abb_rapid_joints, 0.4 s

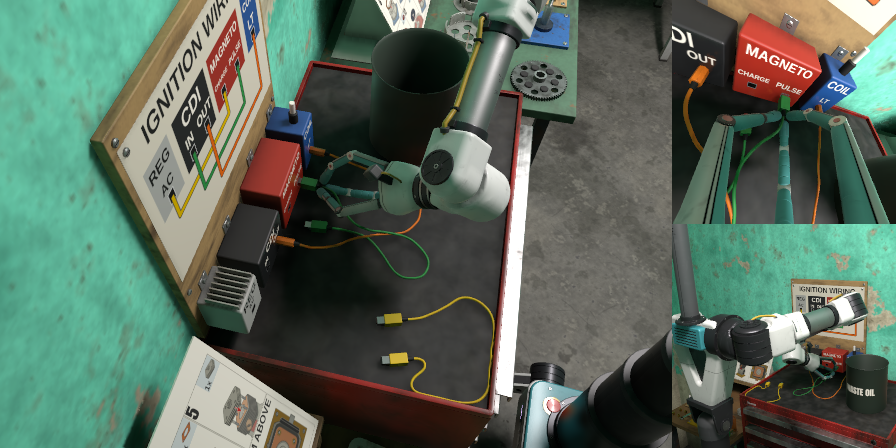R joints 97 20 -121 105 -150 81 29, 662 -89 62, 83 -20 -53, -23 -97 0, 8, tips 0 -11 199, 9 6 199, -8 5 200. Torso joints 488. Camera 457 484 857, 17 -53 -83, -96 -29 -1
MoveAbsJ [96.7,20.0,-121.4,105.2,-150.3,80.6,29.2], vmax, fine, tool0;
g_MoveTo 7.7;
Set_thumb [0.0,-11.3,199.4];
Set_index [9.0,5.7,199.2];
Set_middle [-7.5,4.5,199.8];
Set_torso [487.6];

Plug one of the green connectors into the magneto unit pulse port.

MoveAbsJ [96.6,20.0,-121.3,103.4,-150.2,79.1,28.2], vmax, fine, tool0;
g_MoveTo 8.0;
Set_thumb [0.0,-11.9,199.5];
Set_index [9.2,5.7,199.1];
Set_middle [-7.7,4.5,199.4];
